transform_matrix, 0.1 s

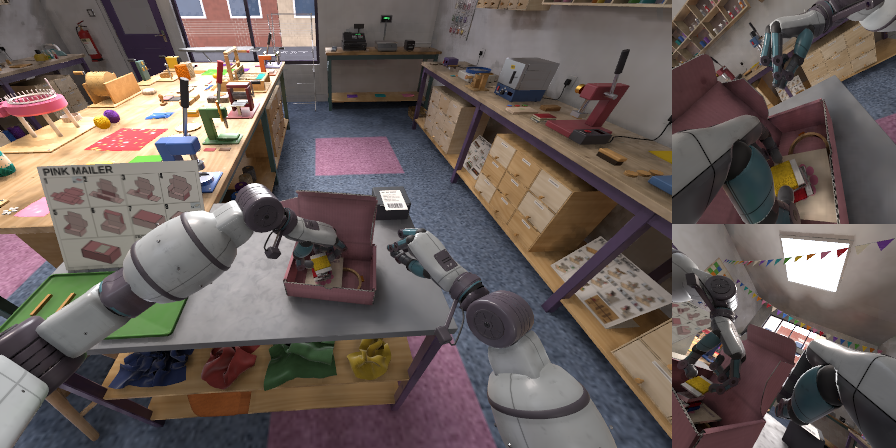R 618 -147 139, 68 40 -62, 54 30 78, 0, tips 20 48 154, 25 64 155, 9 54 93. L 641 42 61, 5 -1 -100, -37 93 -3, 24, tips 25 -27 134, 25 -88 136, 9 -55 79. Base. Head 0 42. Camera 198 0 603, 74 0 -67, 0 -100 0
right matrix: -0.497 0.544 0.676 0.618 0.867 0.300 0.397 -0.147 0.013 0.783 -0.622 0.139; gripper: 0.000; thumb: 0.020 0.048 0.154; index: 0.025 0.064 0.155; middle: 0.009 0.054 0.093
left matrix: -0.930 -0.365 0.047 0.641 -0.366 0.931 -0.009 0.042 -0.040 -0.025 -0.999 0.061; gripper: 0.024; thumb: 0.025 -0.027 0.134; index: 0.025 -0.088 0.136; middle: 0.009 -0.055 0.079
base: 0.000 0.000 0.000
head: 0.000 0.733

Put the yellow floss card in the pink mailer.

right matrix: -0.498 0.543 0.676 0.617 0.867 0.300 0.397 -0.147 0.013 0.784 -0.621 0.139; gripper: 0.001; thumb: 0.021 0.051 0.154
left matrix: -0.930 -0.365 0.054 0.643 -0.366 0.931 -0.012 0.041 -0.046 -0.031 -0.998 0.043; gripper: 0.009; thumb: 0.024 -0.029 0.132; index: 0.025 -0.082 0.134; middle: 0.009 -0.056 0.080
